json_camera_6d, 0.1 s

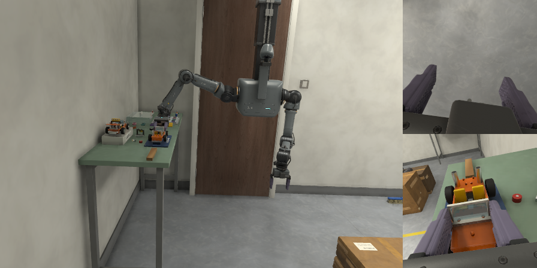R -265 -36 1722, 1 50 -87, -100 -4 -4, 55. L 506 345 1750, -5 97 25, -100 -5 2, 94. Base. Camera 1325, 5 -97 -25
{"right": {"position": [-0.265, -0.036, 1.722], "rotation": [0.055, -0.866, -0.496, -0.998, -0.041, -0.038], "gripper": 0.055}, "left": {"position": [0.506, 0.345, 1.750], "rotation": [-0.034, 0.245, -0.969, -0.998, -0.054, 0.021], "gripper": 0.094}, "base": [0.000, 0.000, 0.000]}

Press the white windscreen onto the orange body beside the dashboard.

{"right": {"position": [-0.265, -0.036, 1.722], "rotation": [0.055, -0.866, -0.498, -0.998, -0.041, -0.038], "gripper": 0.070}, "left": {"position": [0.505, 0.345, 1.750], "rotation": [-0.034, 0.245, -0.969, -0.998, -0.054, 0.021], "gripper": 0.094}, "base": [0.000, 0.000, 0.000]}
